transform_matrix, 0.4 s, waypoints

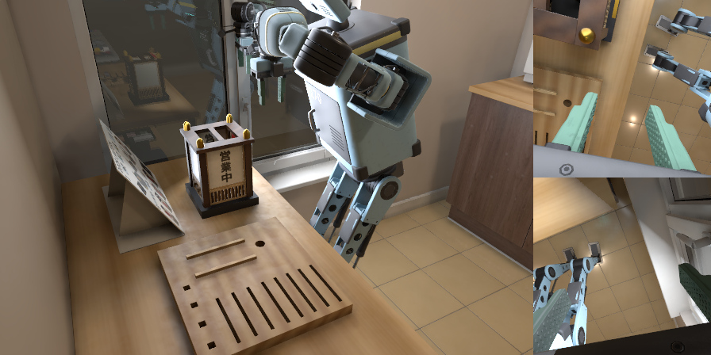R 259 -399 345, 0 0 -100, 0 -100 0, 110. L 310 94 372, 0 0 -100, -99 -14 0, 50. Base. Camera 673 1187 757, -26 -83 -49, -95 31 -1
right matrix: 1.000 -0.001 -0.001 0.259 -0.001 -1.000 0.001 -0.399 -0.001 -0.001 -1.000 0.345; gripper: 0.110
left matrix: 0.144 -0.990 0.000 0.310 -0.990 -0.144 0.000 0.094 0.000 0.000 -1.000 0.372; gripper: 0.050
base: 0.000 0.000 0.000

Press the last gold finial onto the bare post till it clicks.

done
